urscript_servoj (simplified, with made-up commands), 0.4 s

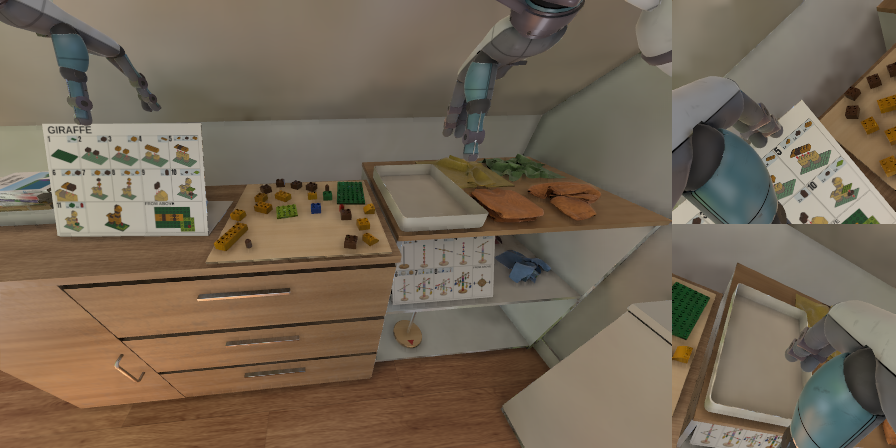R joints 138 44 -71 112 74 -98 64, 719 -124 1134, 0 0 -100, 100 0 0, 119, tips 21 -14 152, 30 130 154, 6 130 155. L joints 113 75 -34 99 80 -98 18, 665 544 1172, 0 0 -100, -100 0 0, 119, tips 21 14 152, 30 -130 154, 6 -130 154. Torso joints 284. Base. Camera 258 14 1249, 79 16 -59, 20 -98 0
right: servoj([2.4068, 0.7675, -1.2338, 1.9484, 1.2898, -1.7040, 1.1100])
right: rq_move(0)
right: set_thumb([0.021, -0.014, 0.152])
right: set_index([0.030, 0.130, 0.154])
right: set_middle([0.006, 0.130, 0.155])
left: servoj([1.9696, 1.3103, -0.6007, 1.7351, 1.3907, -1.7118, 0.3095])
left: rq_move(0)
left: set_thumb([0.021, 0.014, 0.152])
left: set_index([0.030, -0.130, 0.154])
left: set_middle([0.006, -0.130, 0.154])
set_torso([0.284])
set_base([0.000, 0.000, 0.0000])

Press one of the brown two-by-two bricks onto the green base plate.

right: servoj([2.4077, 0.7749, -1.2305, 1.9548, 1.2931, -1.7039, 1.1100])
left: servoj([1.9745, 1.3098, -0.5992, 1.7426, 1.3911, -1.7184, 0.3158])
set_base([0.044, 0.043, 0.0000])
